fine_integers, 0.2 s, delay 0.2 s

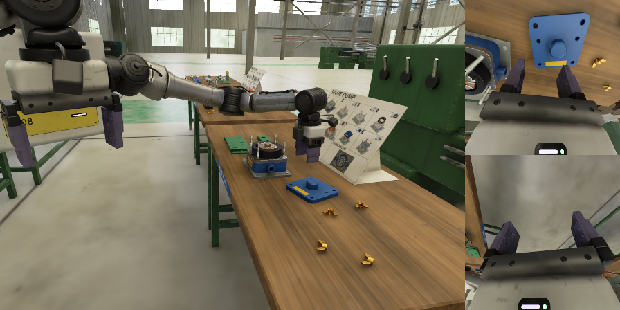R 520 -77 1132, 0 0 -100, 0 -100 0, 94. L 469 598 934, 3 4 -100, 89 -46 1, 58. Camera 911 -175 1256, -66 66 -36, 70 72 2
51961,-7746,113158,31406,-2,11,9400,46878,59800,93388,-26698,-16158,-701,5811

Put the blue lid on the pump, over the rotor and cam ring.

51920,-7737,113129,31415,-26,-1,9400,50669,58860,87996,-28928,-12438,39,5811
